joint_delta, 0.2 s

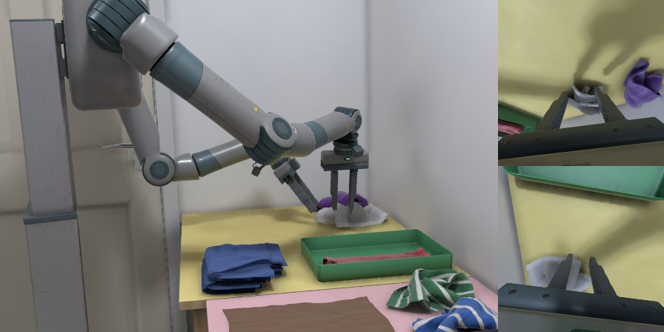R joints 45 7 -43 65 41 -89 -44, 692 -51 851, 3 19 -98, -98 19 0, 39. L joints 12 -5 -6 94 8 -73 -23, 659 95 822, 52 -26 -81, 47 89 2, 63. Torso joints 866. Base. Camera -43 -1545 1267, 29 94 -17, 95 -30 -5

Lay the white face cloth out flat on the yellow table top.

R513453494419473548521500 L501482505431497585501500 B500500500
